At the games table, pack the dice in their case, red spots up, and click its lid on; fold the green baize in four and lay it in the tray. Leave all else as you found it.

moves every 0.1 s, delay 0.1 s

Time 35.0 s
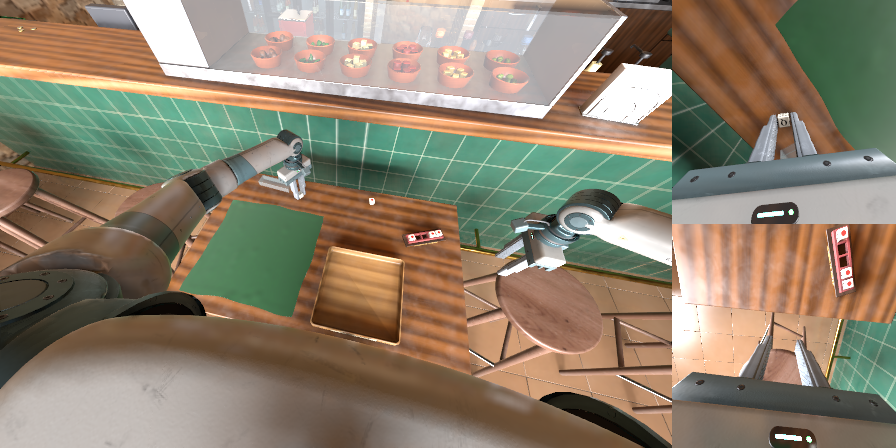C557 R619656312500600500527500596044e661562243 L460690407500600500432499426019e412605339

L499497499
L499487499500500500492
L501474498
L508464493
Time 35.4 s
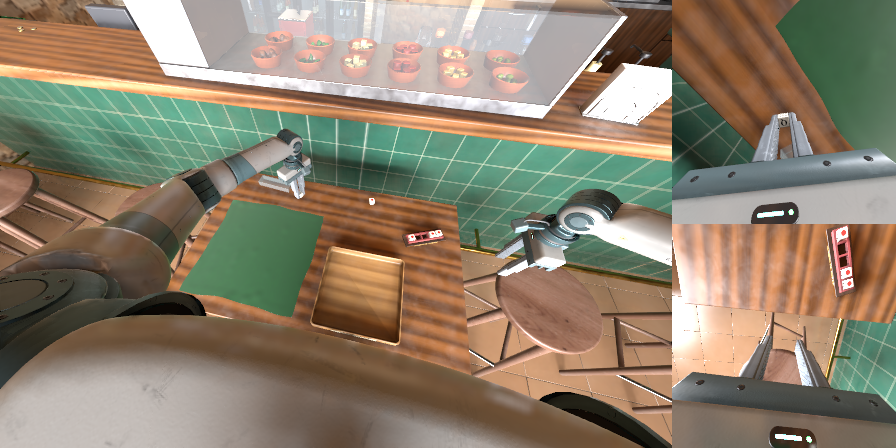C557 R619656312500600500527500596044e661562243 L460686407500600500432500426019e410604339

L519463485
L535474472
L550487462e513507500
L560498454e521513499
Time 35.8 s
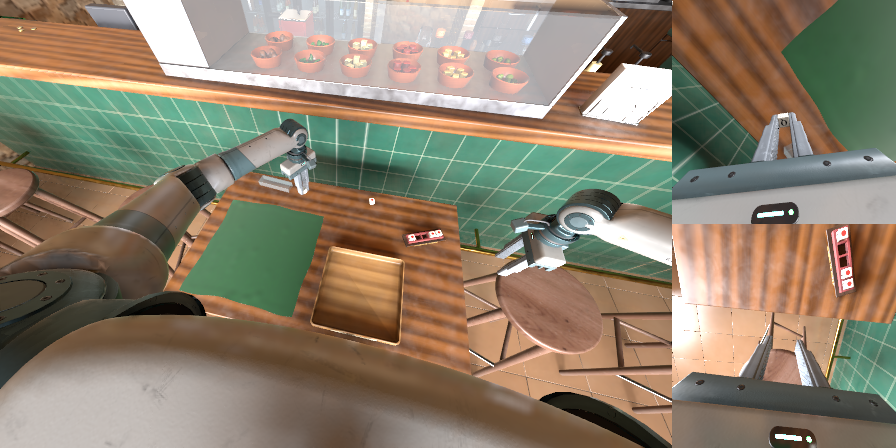C557 R619656312500600500527500596044e661562243 L471677400500600500432500426019e410603340

L563502452
L562504453500500499500
L557507457
L542514467
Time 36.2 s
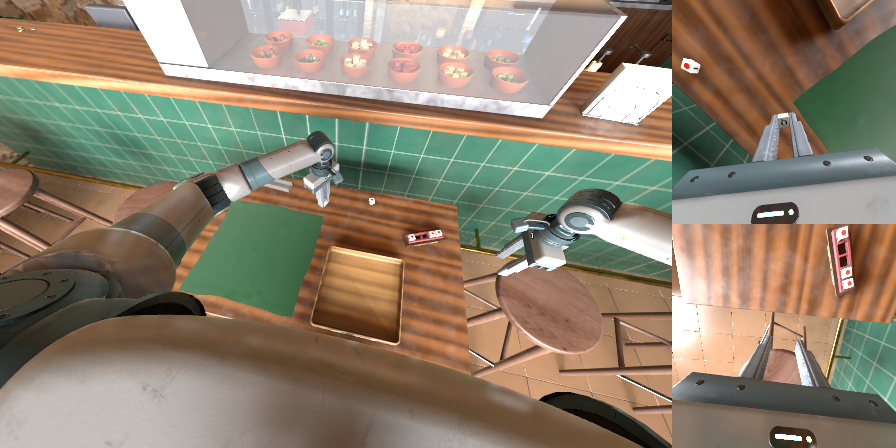C557 R619656312500600500527500596044e661561243 L491678384500600500432500426019e419609339

L527523478
L512528489
L504528495
L500520498
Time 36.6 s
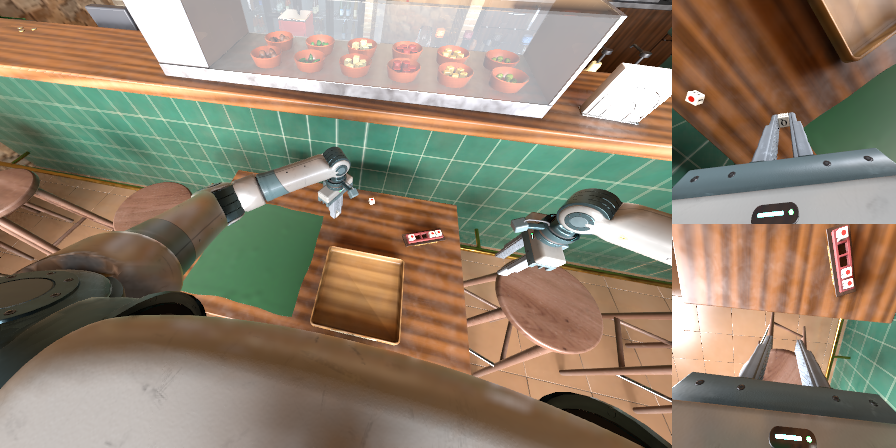C557 R619656312500600500527500596044e661561243 L499688378500600500432500426019e425614336

L499510499500500500514
L499502500
hold
hold
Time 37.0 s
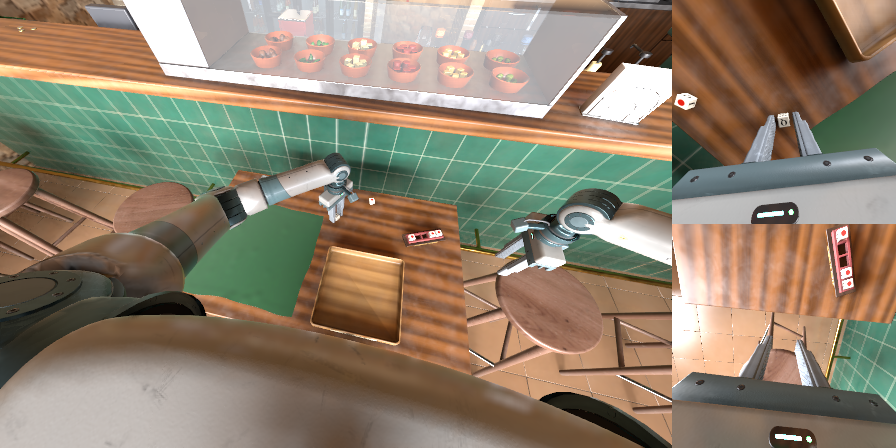C557 R619656312500600500527500596044e661561243 L499689378500600500432500426033e425615335

L499499499500500499500
L498498500496500495500e496496501
L498498500491500489500
L496497501482500481500
L496496501476499473500
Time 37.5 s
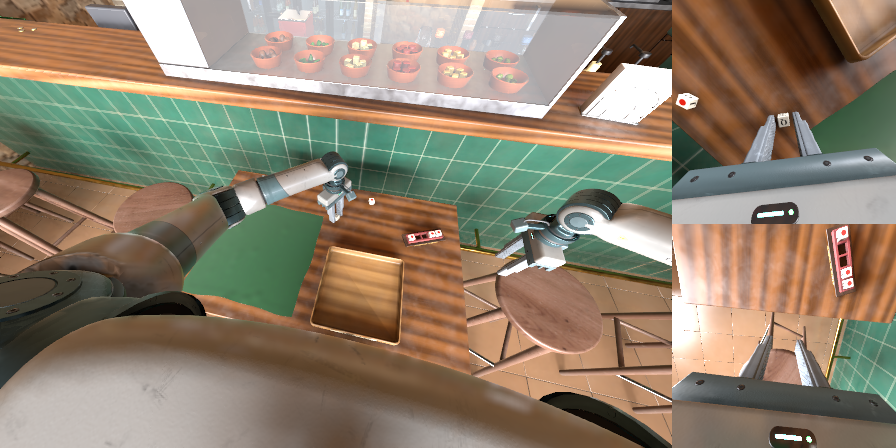C557 R619656312500600500527500596044e660562243 L498690378507600493432500426033e422615335

L496496502473499469500
L497496503474499469500
L498497503477500472500
L499497501482500478500
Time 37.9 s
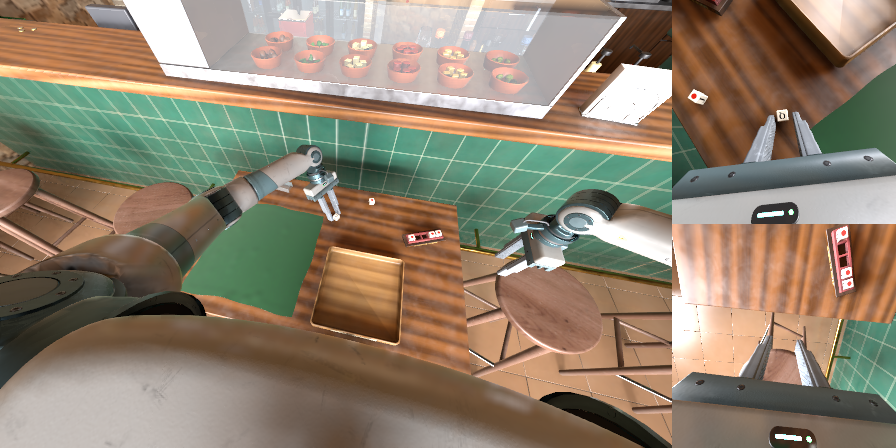C557 R619656312500600500527500596044e661562243 L497689379542582461433499426033e425615335

L499497500488500485500
L499498499494500492479
hold
hold
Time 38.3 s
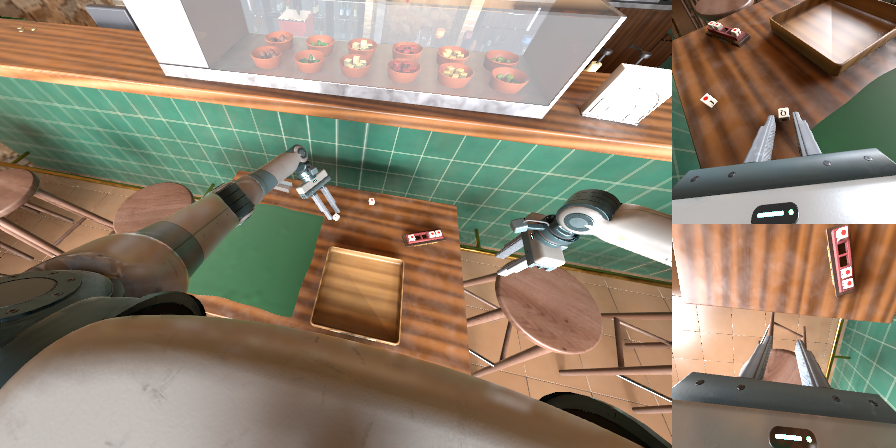C557 R619656312500600500527500596044e661562243 L497688380552570452433500426019e430614337

hold
hold
L499492499500500501492
L499481498
L502468498502501499500
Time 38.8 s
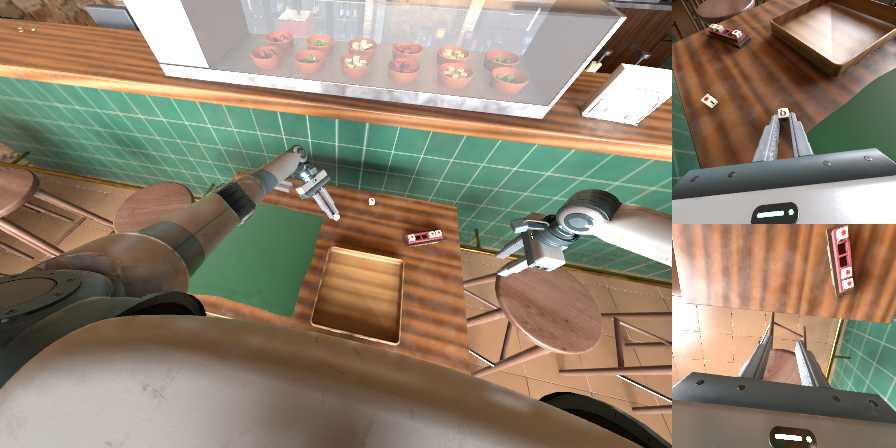C557 R619656312500600500527500596044e661562243 L497687380552571452432500426019e429614337

L506460496504503497500
L517465493510509493500
L530477489516515489500e496503498
L545490486523522485500
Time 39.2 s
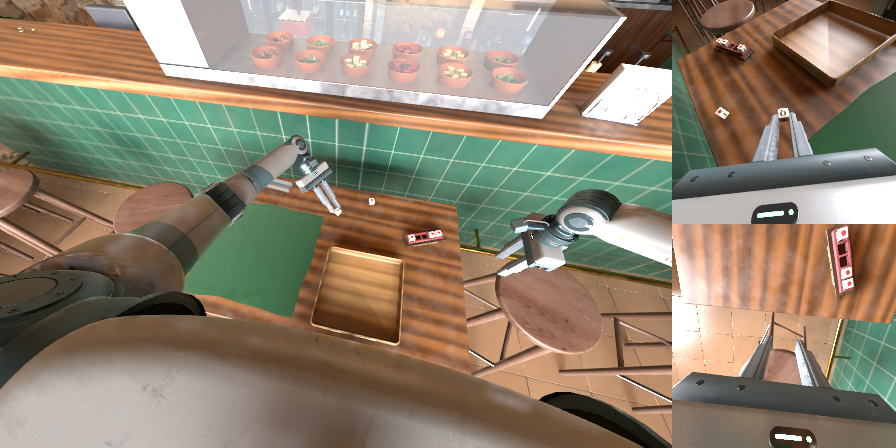C557 R619656312500600500527500596044e661562243 L503675378552573455427512433019e423614336

L555496483529527483500
L561498481533530482500
L562498481535531482500
L562498481535532483500
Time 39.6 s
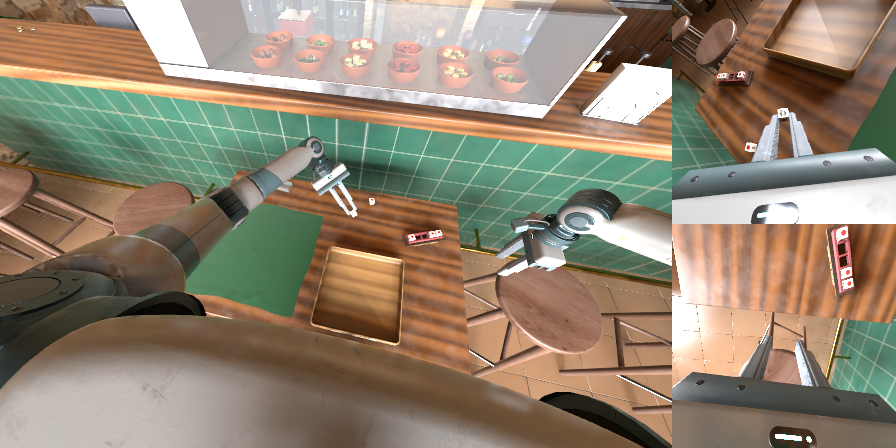C557 R619656312500600500527500596044e661561243 L520674373554576463416542465019e428618333

L563498481535532484500
L563498481535533486500
L563498481535533487500e532502499
L562498481536533489500e533500500
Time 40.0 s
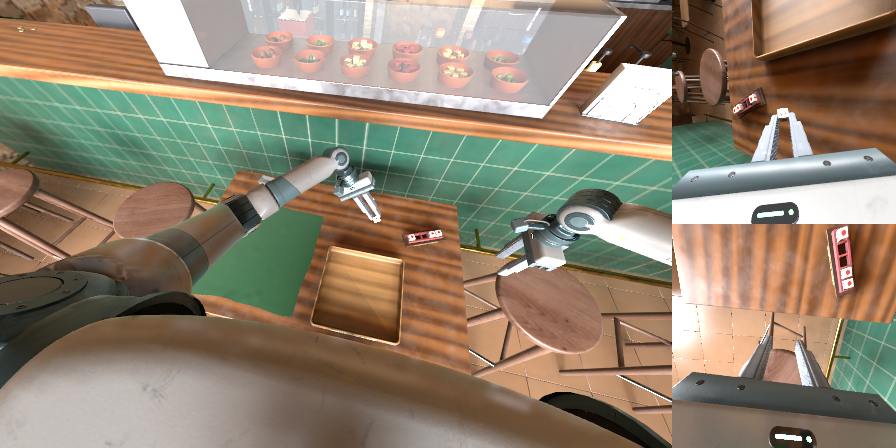C557 R619656312500600500527500596044e661561243 L541674366556579474423561519019e437621332

L562498482536533490500e535498501
L562498481536534491500
L562498481536534492500
L559498482534532494500
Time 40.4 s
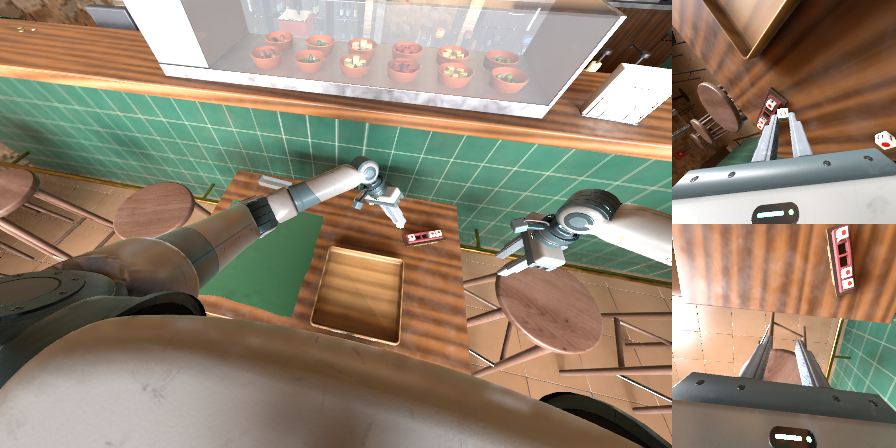C557 R619656312500600500527500596044e660562243 L563674360557581485449549570019e450620332

L553498484531528495500
L540502487524522497500
L526509491517515498500
L513510495509508499500
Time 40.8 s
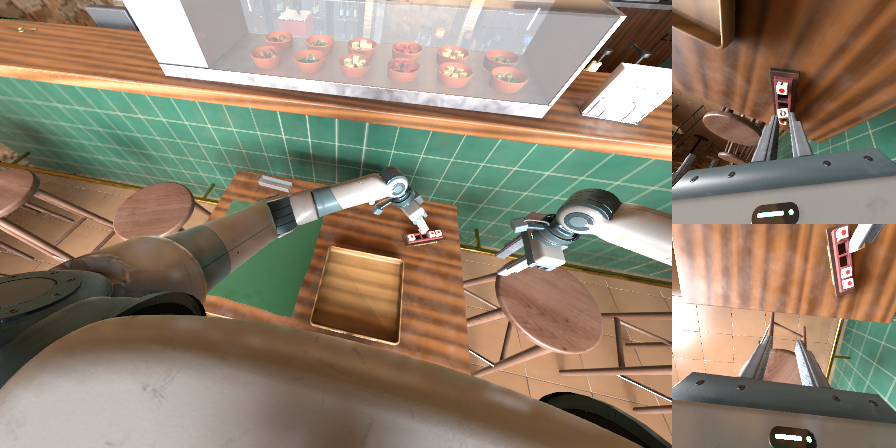C557 R618656312500600500527500596044e660562243 L580674355558581494478523595019e460618331

L505507497
L501502499501501499500
hold
hold
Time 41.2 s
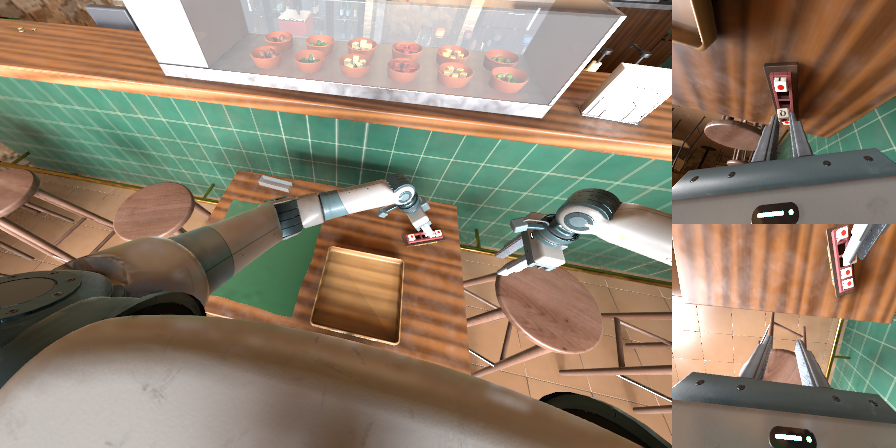C557 R618656312500600500527500596044e660562243 L583677354559581496483518597019e462619330

hold
L497503499
L496507499
L496509499
